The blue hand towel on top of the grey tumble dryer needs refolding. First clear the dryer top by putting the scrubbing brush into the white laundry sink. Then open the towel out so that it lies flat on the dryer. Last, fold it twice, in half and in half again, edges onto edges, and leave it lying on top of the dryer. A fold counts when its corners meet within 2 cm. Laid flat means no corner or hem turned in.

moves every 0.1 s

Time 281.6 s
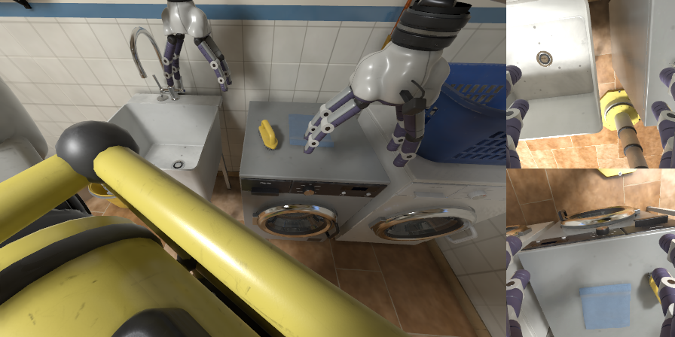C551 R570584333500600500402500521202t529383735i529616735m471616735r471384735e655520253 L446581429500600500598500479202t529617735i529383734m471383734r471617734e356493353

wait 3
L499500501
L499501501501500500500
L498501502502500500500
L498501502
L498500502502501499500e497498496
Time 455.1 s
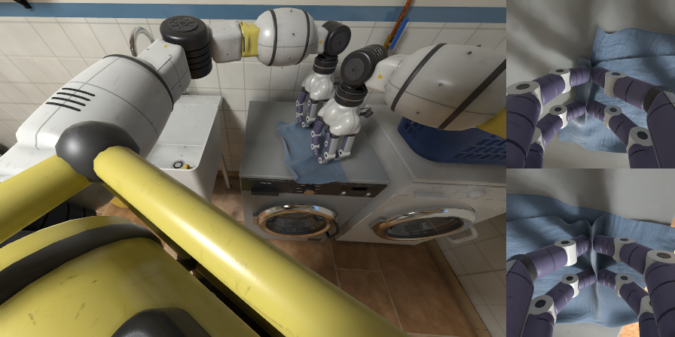C551 R577631372501600500516500401000t530489732i529515730m471521732r471497732e640545273 L570628423501600500520500402000t529512734i529487734m471480732r471506732e457542388

R500497501 L500488501
L500495501
R500499500 L500498500
hold
hold
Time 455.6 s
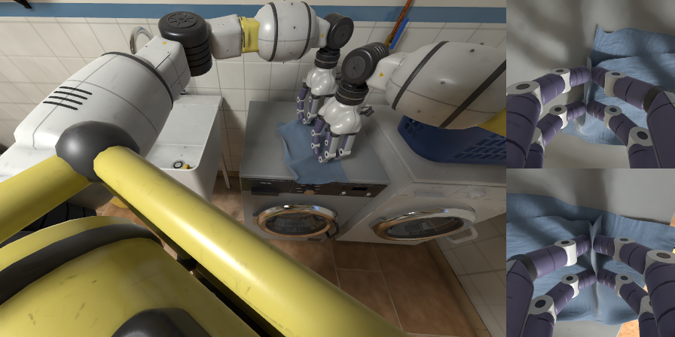C551 R577631372501600500516500401000t530489732i529514731m471521732r471497732e640545273 L570624423501600500520500402000t529512734i529487734m471480732r471506732e457540388

hold
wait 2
R501500498500501500500 L504501498500502500500
R501501497500502500500 L508501497500503500500
R502501496500504500500 L512501495500505500500
R502501495500504500500 L514501494500506500500
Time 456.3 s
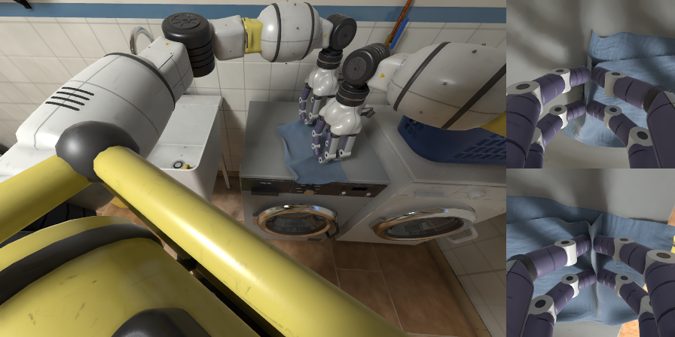C551 R577631371501600500513500401000t530489732i529514731m471521732r471497732e641545272 L573625422501600500516500401000t529512734i529487734m471480732r471506732e460541387

R502501494500504501500 L515502493501506501500
R502501493500505501500 L515502493501506501500
R503501491500505500500 L514503492500506500500
R502501490499505500500 L513505490500506500500
R501501488499504500500 L511507489501505500500
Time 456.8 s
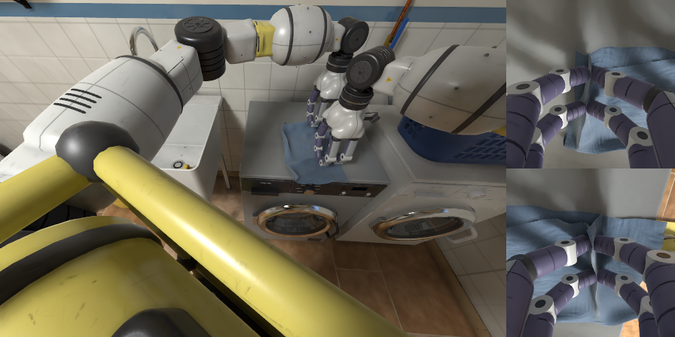C551 R578631367501600501504501400000t529489732i529514731m471521732r471497732e645545270 L581626417500600500504500400000t529512734i529487734m471480732r471505732e468542384

R502501487499504501500 L509508488501504500500
R502501487499504501500 L507509488500504499500
R501501487499503500500 L507509488500504499500
R501501489499503500500 L506509489
R501500491 L504506491499502500500
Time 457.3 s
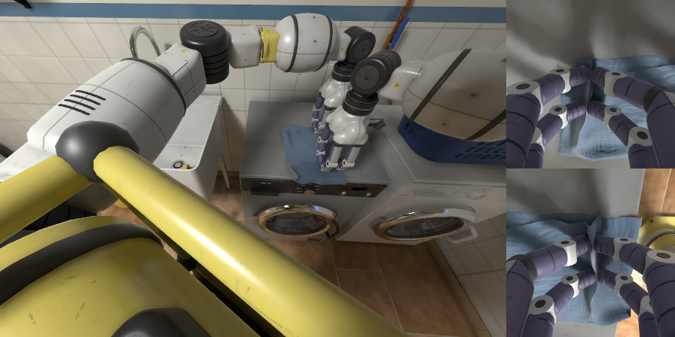C551 R579631360501600501497501400000t529489732i529514731m471521732r471497732e650544266 L585631411500600501497501400000t529512734i529487734m471480732r471505732e470544383

R501501495499501501500 L502503495
hold
L500500500
R500500500
hold
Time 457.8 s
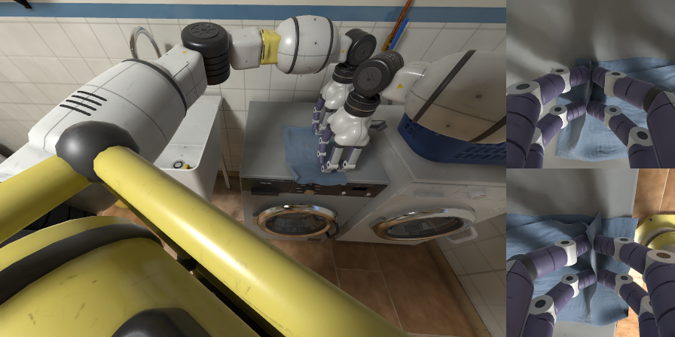C551 R579631359500600500496500400000t529489732i529514731m471521732r471497732e650544265 L586632410500600500496500400000t529512734i529487734m471480732r471505732e471545383

hold
R501501498 L501501500
R502502497 L502502500
R503503497500501500500 L503502500
R503503497 L503502500
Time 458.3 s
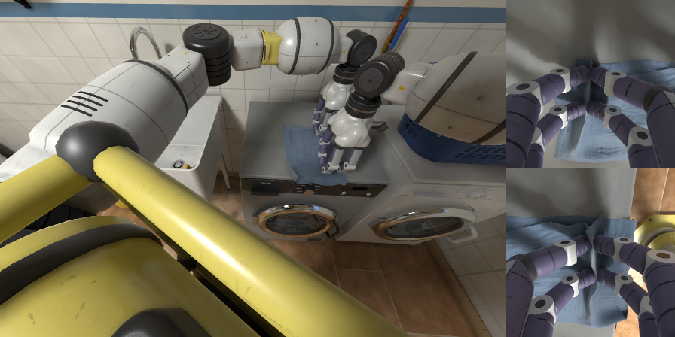C551 R580632358500600500496500400000t529489732i529514731m471521732r471497732e651544264 L586632410500600500496500400000t529512734i529487734m471480732r471505732e471545383

hold
R501502499499500500500
hold
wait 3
L500502500
hold
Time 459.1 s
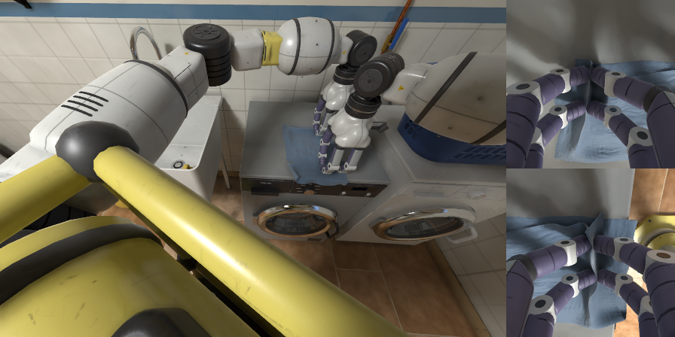C551 R580632358501600500496500400000t529489732i529514731m471521732r471497732e651544264 L587633410500600500496500400000t529512734i529487734m471480732r471505732e472545383

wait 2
R501502499t500517491i500476489m500472488r500526485 Lt500480490i500533483m500528488r500473485
R501502497t500502497i500493496m500488494r500505494 L501501502t500496495i500514491m500513494r500493493
R501502496t500480501i500516502m500510500r500475501 L501501504t500517500i500487499m500491501r500520501
R501502496t500471502i500528504m500521502r500463502 L500502504t500527501i500473500m500480502r500534502
R501501496t500469503i500532505m500526504r500459504 L500501504t501529503i500468503m500475504r500536504
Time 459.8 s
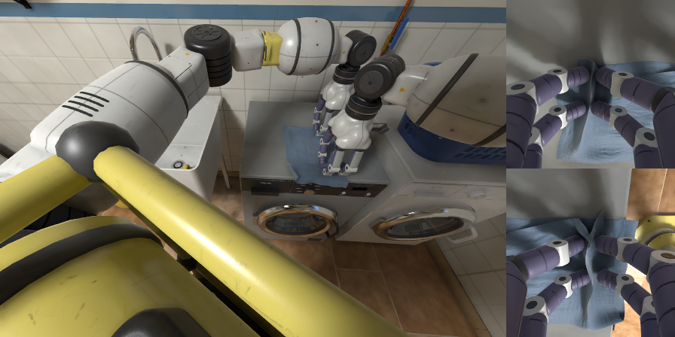C551 R580633356500600500496500400028t529472733i529525732m471528732r471479732e652544264 L587633411500600500496500400022t529526733i529479732m471475732r471520732e472546383

R500499496t500484502i500519503m500516503r500477503 L500500504t500515501i500479502m500483502r500521502
R500500496t500492501i500510501m500507501r500491501 L500501504i500487502m500489502r500511501
R500501496t500500501i500502500m500501500 L500501504t500499500m500493501r500503500
R500501496t500502500r500501500 L500502504
R499501496i500499500 L500502504m500495501r500499500
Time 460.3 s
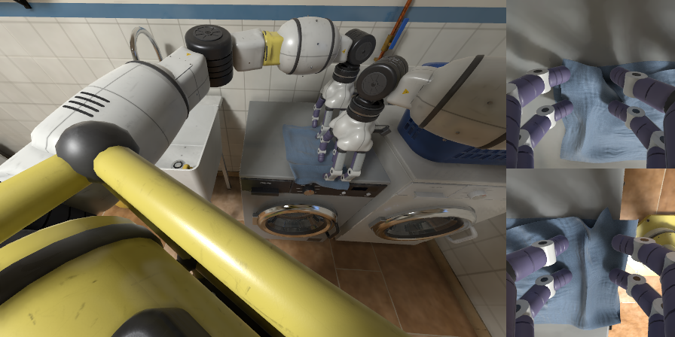C551 R580632354500600500496500400063t529456735i529544734m471543734r471456735e654544262 L587632413500600500496500400058t529541734i529457735m471459734r471543734e473546383

R499502496t500502499i500498500m500498500r500503499 L500502505i500498500r500498500
R500502496t500505499i500493499m500493499r500508499 L500502505i500499500
R501502496t500506498i500491498m500491498r500510498 L500502504m500497501r500498500
R501502496t500505499i500494499m500494499r500507499 L500502504i500501500
R500501496 L500502504m500498501
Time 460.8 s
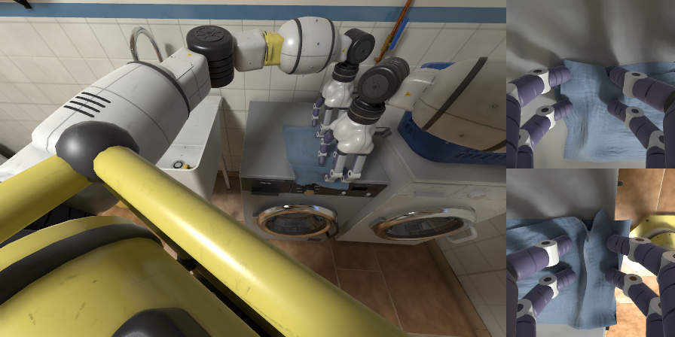C551 R580633352500600500496500400049t529462733i529536733m471535733r471463733e655544261 L587632415500600500496500400058t529541734i529457735m471458734r471541734e474546382

R500501496t500501501i500501501m500501501r500501501 L500502505i500499500m500497501
R500502496r500500501 L500502504t500496499i500505499m500504500r500495499
Ri500502501 Lt500493499i500509498m500509499r500490498
Lt500492498i500511497m500510497r500488497
Lt500495499i500507498m500507498r500493498
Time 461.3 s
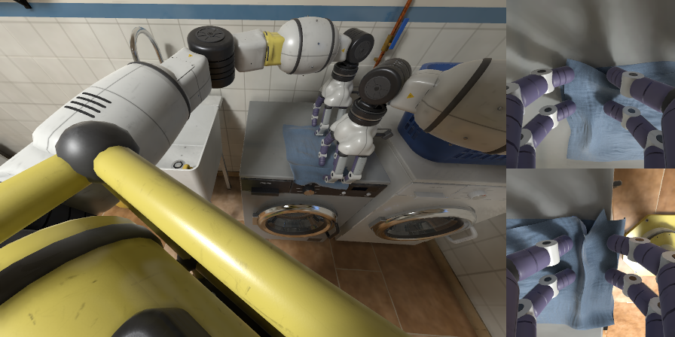C551 R580633351500600500496500400050t529462734i529537734m471536734r471462734e656544260 L587633416500600500496500400044t529535733i529465733m471465733r471532733e474547382

Li500503500m500503500r500498500
Rm500501501 Lt500500501i500499502m500499502r500501502
Lt500501501i500498502m500498502r500502502
Lr500502501
Lt500500501
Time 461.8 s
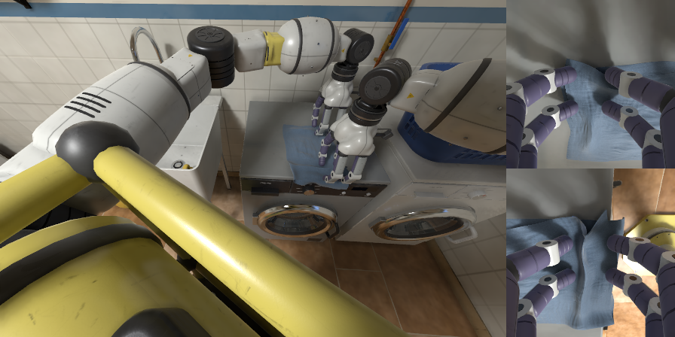C551 R580633351500600500496500400050t529462734i529537734m471537734r471462734e656544260 L587633416500600500496500400041t529533734i529467734m471468733r471531734e474547382

hold
Li500499501
hold
hold
Lr500500501
hold
hold
L500503501
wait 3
L500503500
R500502497
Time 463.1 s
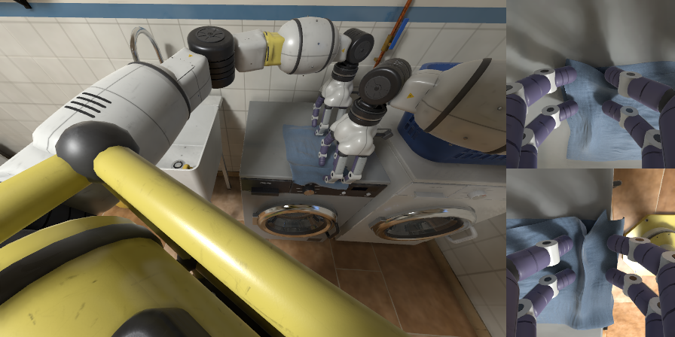C551 R580633351500600500496500400050t529462734i529537734m471537735r471462734e656544260 L587633416500600500496500400041t529533734i529467734m471467734r471532734e474547382

R500502493
R500502490r500501500
R500502488
R500502486 Lt500499500
R500501485
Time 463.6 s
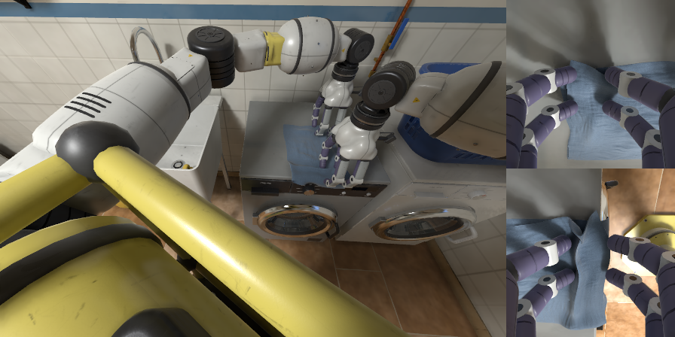C551 R580633346500600501496501400053t529458735i529538734m471537735r471460735e659544257 L587633416500600500496500400041t529533735i529467734m471467734r471533735e474547382

R500502486
R500502486t500505499
R500501486
R500502486
R500502488 Lm500499501
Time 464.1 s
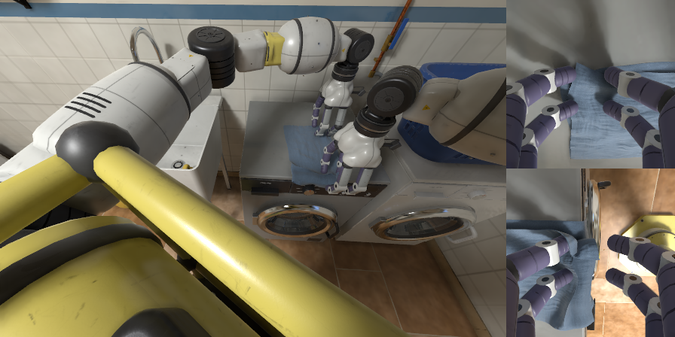C551 R579633339500600501495501400051t529461735i529538734m471537735r471456735e662543254 L587633416500600500496500400041t529532735i529466734m471468734r471534735e474547382

R500502488
R500502491
R500502494
hold
hold
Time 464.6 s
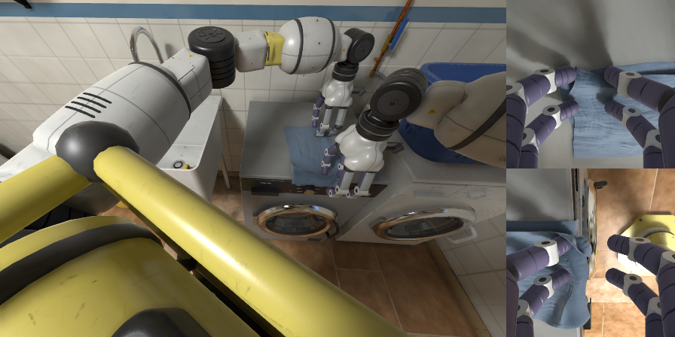C551 R579632336500600501495501400053t529459735i529538734m471537735r471452736e663543252 L587633416500600499496499400041t529532735i529466734m471468734r471537735e475547382

hold
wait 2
R500499500499500500500
R500498501
R501495502498499499500
R501491504
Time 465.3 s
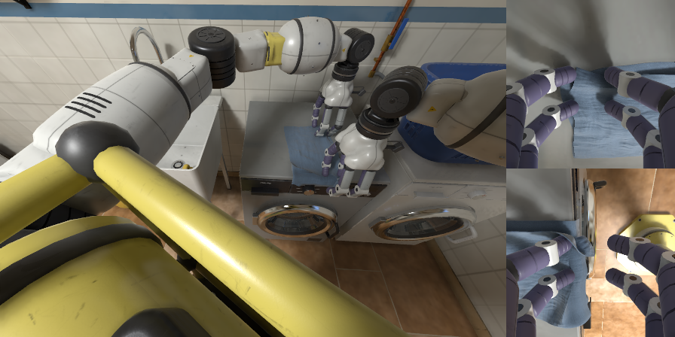C551 R579631336500600500496500400052t529460735i529538734m471537735r471461735e663543253 L587632416499600499496499400041t529532735i529466734m471468734r471536735e475547382

R500484508499500500500
R500478510
R501475511t500496500i500505501m500506500r500495500
R500477511
R500482508
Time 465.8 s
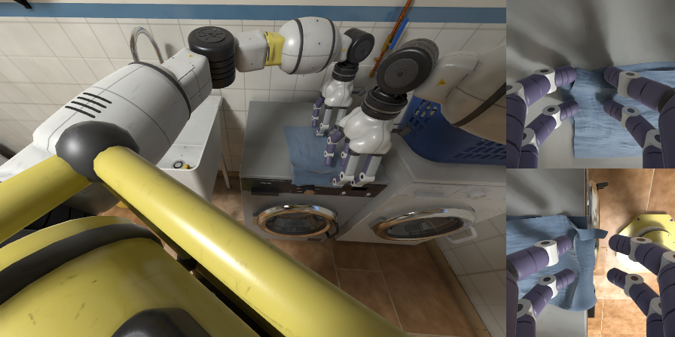C551 R579620341500600499496499400057t529458735i529541735m471541735r471459734e659538255 L587633416500600499496499400041t529532735i529466734m471468734r471535735e475547382

R501488506i500502500
R500495503
hold
R500500501
hold
hold
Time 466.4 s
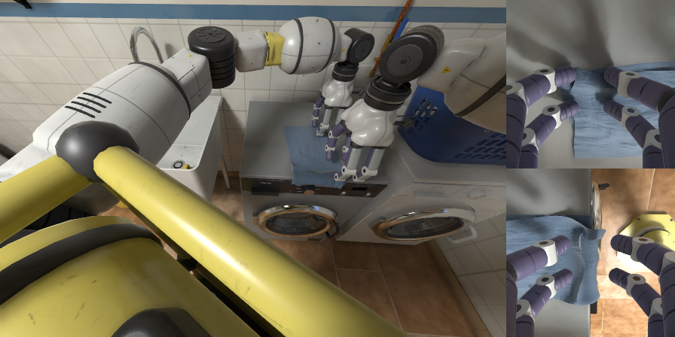C551 R580617343500600500496500400060t529457735i529543735m471543735r471457734e658536256 L587633416500600499496499400041t529532735i529466734m471468734r471535735e475547382

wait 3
L500496501
L500491501t500507501i500493501m500491502r500504501
L497482501500494499500t500524501i500477501m500476501r500522501
L494476500500487500500t500535500i500465500m500464500r500536500
L490482499500478500500t500532499i500468499m500468499r500534499
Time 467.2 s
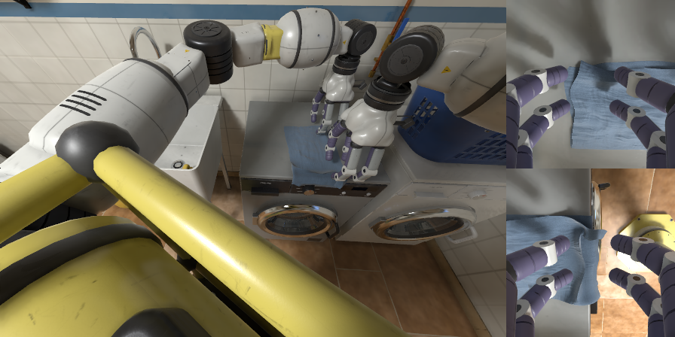C551 R580617343500600499495499400060t529457735i529543735m471543735r471457734e658536255 L586625416500600500506500400082t529554736i529447736m471447736r471552736e473543382

L488493497500471500500
L485498498500468500500
L485498498500468500500
L485498498499468500500
L486499498499469500500
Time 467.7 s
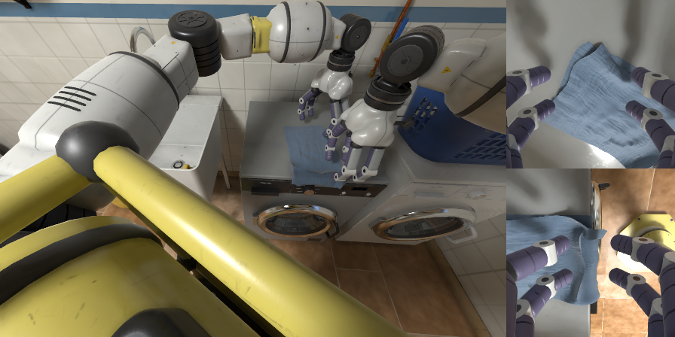C551 R580617343500600500496500400060t529457735i529543735m471543735r471457734e658536256 L578623415501600501561501421119t529572734i529427734m471428734r471573735e464539385

L486500498499468500500e487492503
L487502497499468500500
L487506496499468500500
R500500500 L487511497499469500500
L488515497499471501500
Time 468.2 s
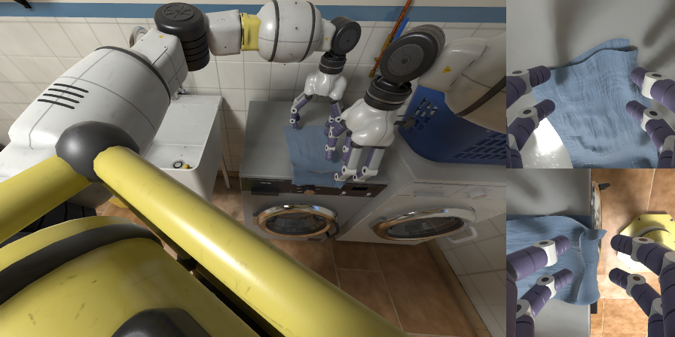C551 R580616343500600500496500400060t529457735i529543735m471543735r471457734e658536255 L571625413500600502596500471120t529572734i529427734m471428734r471573735e456537387

L490515497499476501500
L495514498499486500500
L498513499
L499508500499500500500
L500503500
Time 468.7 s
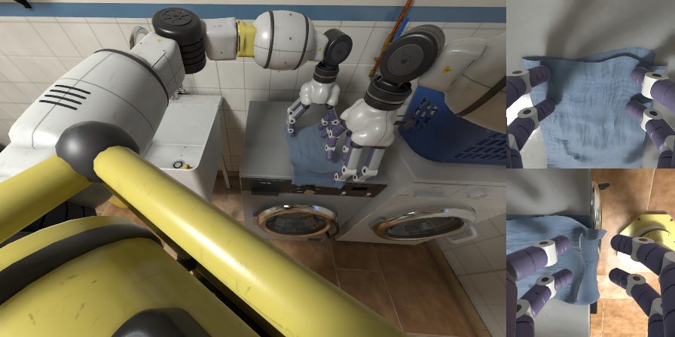C551 R580616343500600500496500400060t529457735i529543735m471543735r471457734e658536255 L568632412500600501600500495120t529572734i529427734m471428734r471573735e453539388

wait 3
L500501500
L500502500
L500503500i500500501
L500503500
L500504500
L500504500500500500500
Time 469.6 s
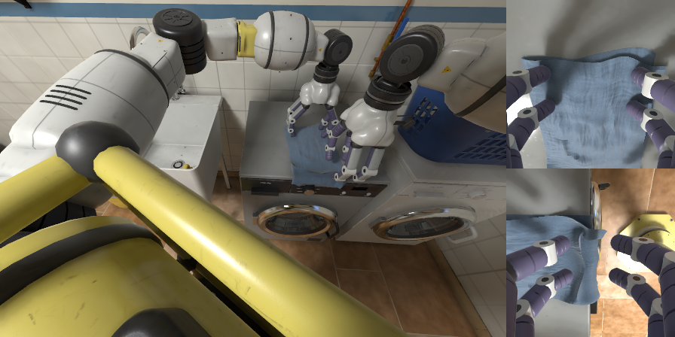C551 R580616343500600500496500400060t529457735i529543735m471543735r471457734e658536256 L568632412500600501600500495120t529572734i529427735m471428734r471573735e454539388

hold
hold
L500504501t500510500i500491500m500490500r500511500
L500504503500501500500t500512500i500485500m500487500r500516500
L500504506500502500500i500484500m500489500r500517500
L499504508500503500500i500487499r500513499
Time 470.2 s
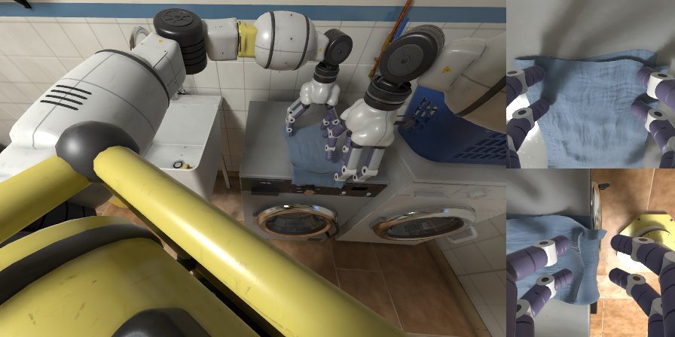C551 R580616343500600500496500400060t529457735i529543735m471543735r471457734e658536256 L568632414500600501600501493141t529583734i529416735m471417735r471584735e454539388

L500504508i500491499r500509499
L500504508500502500500
L500504509500502500500t500501500i500496500r500504500
L500504509500502500500r500503500
L500504509500502500500i500497500r500501500
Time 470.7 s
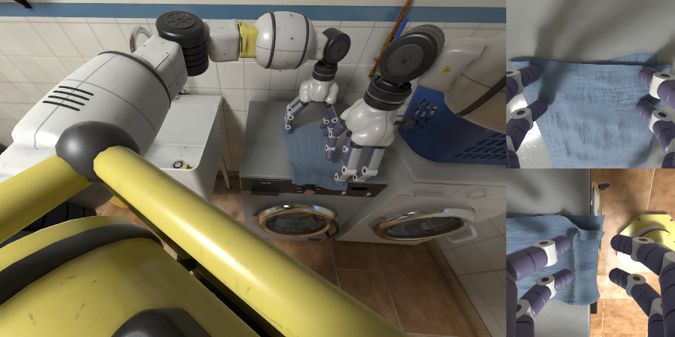C551 R580616343500600500496500400060t529457735i529543735m471543735r471457734e658536256 L569633417499600500599501489146t529584734i529412734m471416735r471590734e455541388

L500504508500502500500r500502500
L500504507501502500500t500497501i500504501m500505501r500495501
Lt500494501i500511501m500511501r500489502
Lt500490500i500516501m500515500r500484501
L499505501500500500500t500492500i500513501m500511500
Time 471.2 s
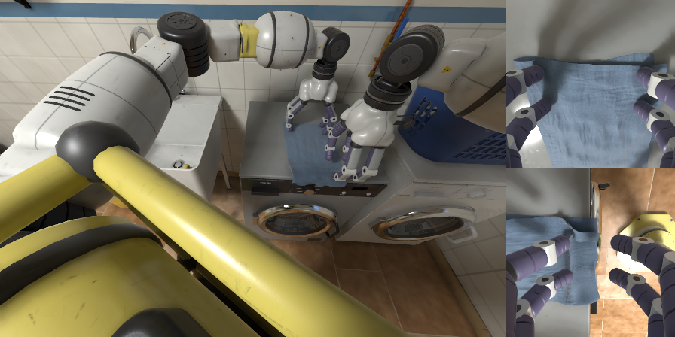C551 R580616343500600500496500400060t529457735i529543735m471543735r471457734e658536256 L569632420500600501599500486134t529579735i529419735m471424735r471584735e455541388

L499505501t500496500i500507500m500505500r500491500
Lt500499500i500504500
Li500502500m500499500r500497500
Lt500499500i500502500
Lt500499500
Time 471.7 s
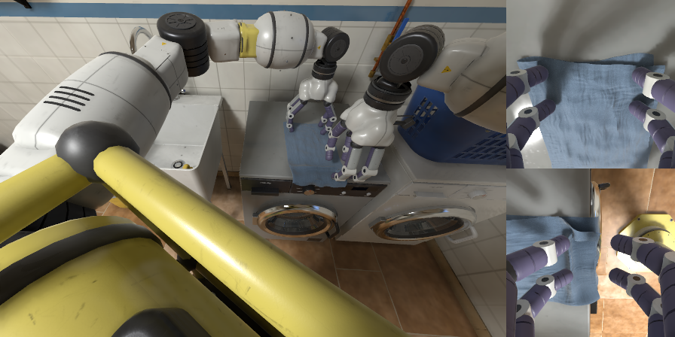C551 R580616343500600500496500400060t529457735i529543735m471543735r471457734e658536256 L569632420500600501599500486125t529574735i529423735m471429735r471578735e455541388

L500505502t500502500i500499500m500497500r500500501
L500505506t500512500i500490500m500486500r500509500
L500505510500499500500t500520500i500482500m500477500r500517500
L500505512t500520500i500481500m500477500r500518500
L500505512t500517499i500484499m500481498r500516499
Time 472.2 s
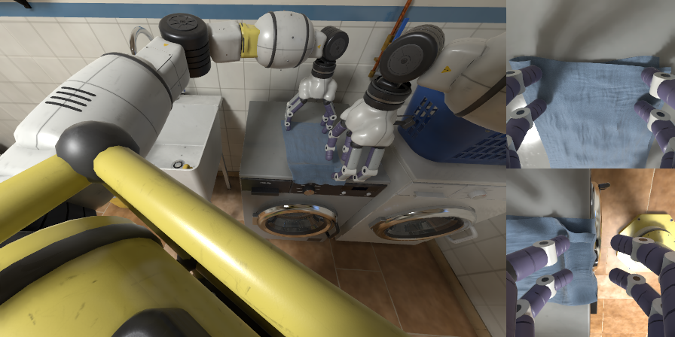C551 R580616343500600500496500400060t529457735i529543735m471543735r471457734e658536256 L569632423500600500599500487154t529592735i529412735m471410736r471589735e457542388

L500505512500499500500t500512499i500485499m500488498r500513499
L500505513i500487498m500488497r500514498
L499505513501499500500t500498500i500488498m500489498r500515498
L499505512t500494500i500489498m500490498r500514498
L499505512501499501500r500513497
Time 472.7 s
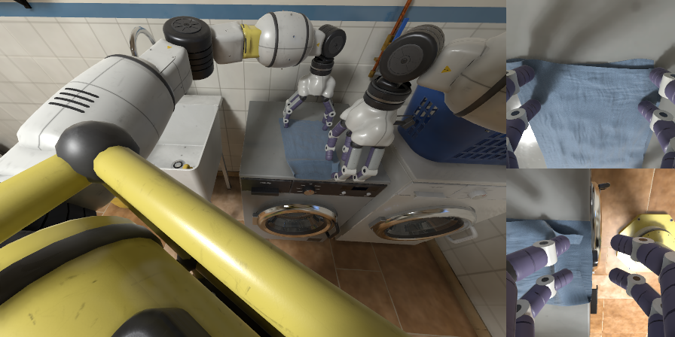C551 R580616343500600500496500400060t529457735i529543735m471543735r471457734e658536256 L569632429500600500599500488172t529600734i529402735m471403735r471594735e459543388

L500504512501499501500i500492498r500514497
L500505511
L499505508i500493498r500515497
Li500494498r500516497
L500504503501499501500
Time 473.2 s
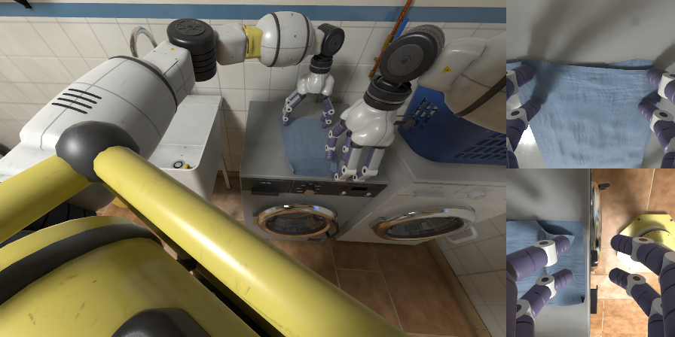C551 R580616343500600500496500400060t529457735i529543735m471543735r471457734e658536256 L569633432500600499599500489170t529597734i529402734m471403735r471594735e461544387

L499504502r500517496
Li500497500
Li500499500m500491498r500516496
Li500501500r500502499
Lt500498501i500504502m500501501r500492503
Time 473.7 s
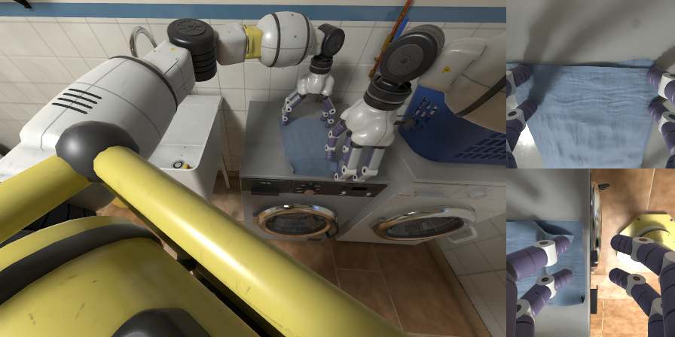C551 R580616343500600499495500400060t529457735i529543735m471543735r471457734e658536256 L569633433500600500599500490173t529597734i529398733m471398734r471610732e461544387

Lt500494501i500512502m500511502r500484504
L500503500t500489502i500519504m500518504r500479505
L500503500t500483501i500527503m500527503r500473504
Lt500483501i500526502m500527502r500471503
Lt500490500i500516501m500517501r500480502
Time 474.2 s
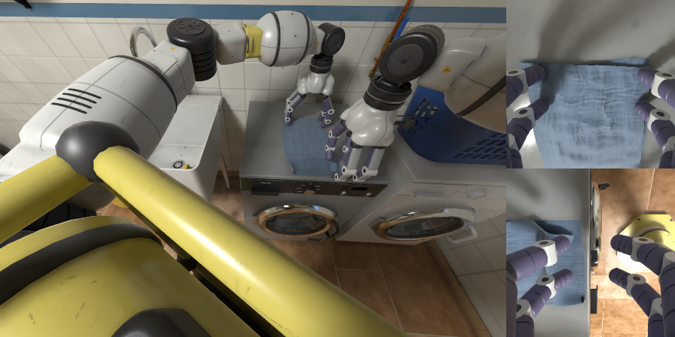C551 R580616343500600500496500400060t529457735i529543735m471543735r471457734e658536256 L569632433500600500599500490134t529580736i529421737m471421737r471586737e461544387

Lt500497500i500505500m500505500r500490501
Lt500520498i500474497m500475497r500517497
Li500469496m500471496r500520497
Lt500516499i500468495m500470495r500523496
Lt500506500i500481496m500482496r500515497
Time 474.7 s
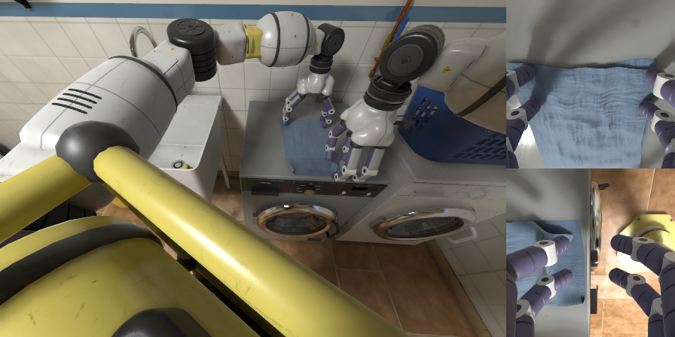C551 R580616343500600500495500400060t529457735i529543735m471543735r471457734e658536255 L569633433500600500599500490171t529596734i529399734m471399734r471598734e461544387

hold
Lt500501500i500496499m500504501r500504499
Rt500503500i500497500m500497500r500502500 Li500498499m500511502r500497501
R499501504t500512500i500488500m500488500r500512500 L499502500500500501500i500501500r500492502
R498501509t500512500i500488500m500488500 L499500500i500502500m500507501r500492502
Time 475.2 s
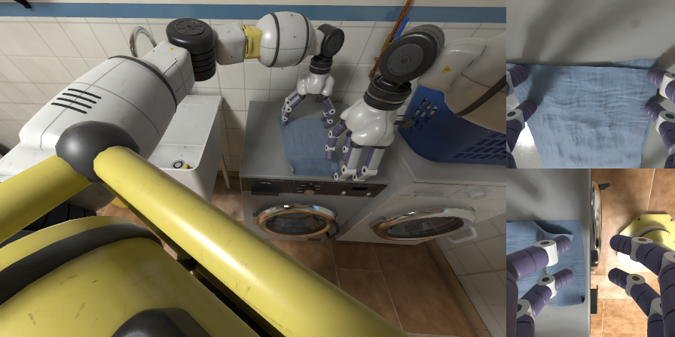C551 R579616343500600500495500400053t529461735i529540735m471540735r471460735e658536256 L569633433500600501599500489178t529598735i529395733m471398733r471603733e460544387

R496502520t500513500i500487500m500488500r500512500 L499496501t501499500i500503501m500506502
R493503530t500506500i500489500m500489500r500511500 L500492501i500504501m500505502r500496501
R491504538501501500500t500505498i500493498m500493498r500507498 L500488500t500499500i500506502m500502501
R491504541t500502500i500498500m500498500r500501500 L500487500i500506501
R491504543502501499500t500505499i500494498m500494498r500506498 L500486500m500499499
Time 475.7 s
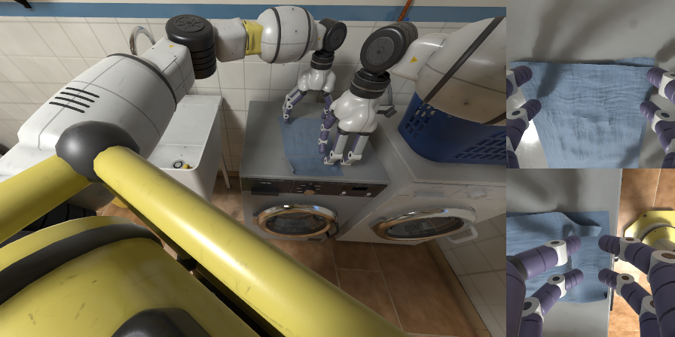C551 R576618360499600498495498400024t529474734i529524734m471525734r471475733e647538267 L569628433500600500599500490171t530597735i529401734m471404735r471597735e461542387

R491504543t500512496i500482494m500482494r500518494 L500487500
R491506543t500499500i500499500m500500501r500499500 L501487500
R492508541t500506498i500491497m500492497r500508497 L502486500
R493516534t500495503i500509504m500509504r500492504 L506486499
R496523523r500496503 L510487499
